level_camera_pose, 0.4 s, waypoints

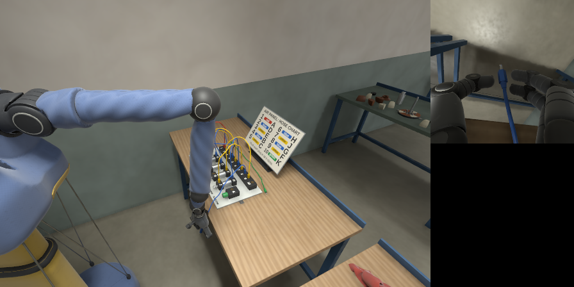R -96 1084 717, 4 99 13, -61 -8 79, 28, tips 0 -26 158, 15 25 160, -15 25 160. Base. Camera 1847, -1 57 82, 100 2 0
R476771429504599513439492579028t500500500i500500500m500500500 B500500500

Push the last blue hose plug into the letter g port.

R476771429504599513439492579014t500506500i500491500m500491500
